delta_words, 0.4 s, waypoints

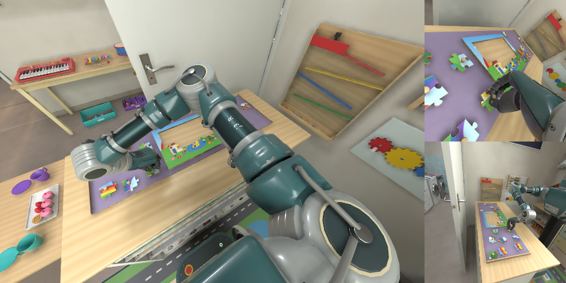R -240 500 267, 1 100 -1, 62 0 78, 3, tips 15 38 125, 24 57 125, 6 56 125, -10 40 63, -21 39 57. Base. Camera 539, 0 78 62, 100 0 0

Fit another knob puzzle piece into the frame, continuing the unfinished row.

R right 13 up 25 away 18 ccw 13 close 3t500506498i499497499m500497499r500501499l500500499 B500500500
